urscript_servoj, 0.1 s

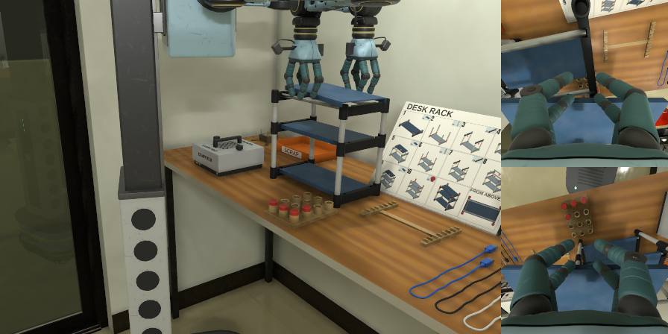R joints 91 21 -97 120 87 -84 -1, 315 -4 1113, 0 0 -100, -19 98 0, 26, tips 19 -21 131, 19 21 131, -19 21 131, -19 -22 131. L joints 91 19 -97 85 -89 83 -13, 493 31 1115, 1 0 -100, 19 -98 0, 31, tips 19 23 131, 19 -24 131, -19 -23 130, -19 23 131. Torso joints 880. Base. Camera -92 -1131 1297, 22 92 -31, 97 -23 1
servoj([1.5828, 0.3595, -1.6915, 2.1026, 1.5221, -1.4656, -0.0167]) # right
rq_move(195) # right
set_thumb([0.019, -0.021, 0.131]) # right
set_index([0.019, 0.021, 0.131]) # right
set_middle([-0.019, 0.021, 0.131]) # right
set_ring([-0.019, -0.022, 0.131]) # right
servoj([1.5859, 0.3233, -1.6864, 1.4798, -1.5575, 1.4549, -0.2193]) # left
rq_move(185) # left
set_thumb([0.019, 0.023, 0.131]) # left
set_index([0.019, -0.024, 0.131]) # left
set_middle([-0.019, -0.023, 0.130]) # left
set_ring([-0.019, 0.023, 0.131]) # left
set_torso([0.880])
set_base([0.000, 0.000, 0.0000])

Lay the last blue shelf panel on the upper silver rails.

servoj([1.5854, 0.2900, -1.6757, 2.0122, 1.5338, -1.4757, -0.0555]) # right
set_thumb([0.019, -0.022, 0.131]) # right
set_index([0.019, 0.022, 0.130]) # right
set_middle([-0.019, 0.022, 0.131]) # right
set_ring([-0.019, -0.023, 0.132]) # right
servoj([1.5914, 0.3863, -1.6834, 1.5104, -1.5463, 1.4626, -0.2357]) # left
rq_move(184) # left
set_thumb([0.019, 0.024, 0.131]) # left
set_middle([-0.019, -0.023, 0.131]) # left
set_base([0.000, 0.000, -0.0001])
